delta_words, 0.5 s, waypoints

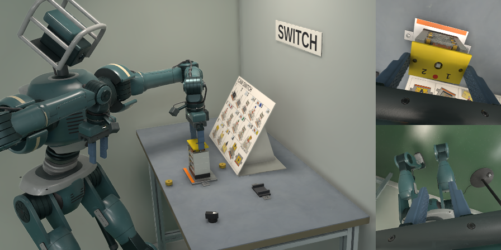R -309 563 1289, -14 99 9, -57 -1 -82, 33. L -10 649 1567, 0 100 0, -26 0 97, 88. Base. Camera 1586, -2 35 94, 100 7 0

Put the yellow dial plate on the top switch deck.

L down 11 close 10 B500500500
